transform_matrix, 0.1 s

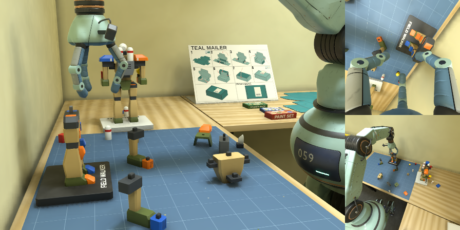R 592 -128 987, -2 -1 -100, 94 -35 -1, 64, tips 0 -40 146, 35 20 147, -35 20 146. Base. Camera 776 585 1099, -45 -86 -23, -89 46 0
matrix: 0.353 0.935 -0.018 0.592 0.935 -0.353 -0.007 -0.128 -0.013 -0.015 -1.000 0.987; gripper: 0.064; thumb: 0.000 -0.040 0.146; index: 0.035 0.020 0.147; middle: -0.035 0.020 0.146
base: 0.000 0.000 0.000

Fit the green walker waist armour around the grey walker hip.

matrix: 0.410 0.912 -0.019 0.535 0.912 -0.410 -0.006 -0.143 -0.013 -0.015 -1.000 0.979; middle: -0.035 0.020 0.147
